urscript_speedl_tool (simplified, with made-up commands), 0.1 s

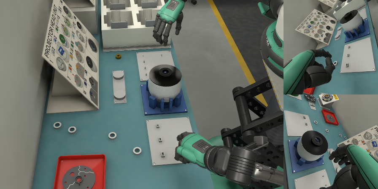R 110 677 983, -1 100 -2, -63 -2 -78, 71, tips 15 4 124, 21 89 126, 4 90 125, -12 90 122, -27 92 108. L 131 722 480, -14 97 18, 56 22 -80, 0, tips 33 -78 95, 29 -110 122, 5 -40 64, -10 -37 59, -22 -38 55. Base. Camera 1672, 0 71 71, 100 0 0

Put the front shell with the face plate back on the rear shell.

right: speedl(in_tool([-0.083, -0.138, -0.021, 0.00, 0.00, 0.00]), a=5)
right: rq_move(67)
right: set_thumb([0.000, 0.000, 0.000])
right: set_index([0.000, 0.000, 0.000])
right: set_middle([0.000, 0.000, 0.000])
right: set_ring([0.000, 0.000, 0.000])
right: set_little([0.000, 0.000, 0.000])
left: speedl(in_tool([0.000, 0.000, 0.000, 0.00, 0.00, 0.00]), a=5)
left: rq_move(255)
left: set_thumb([0.000, 0.000, 0.000])
left: set_index([0.000, 0.000, 0.000])
left: set_middle([0.000, 0.000, 0.000])
left: set_ring([0.000, 0.000, 0.000])
left: set_little([0.000, 0.000, 0.000])
set_base([0.000, 0.000, 0.00])
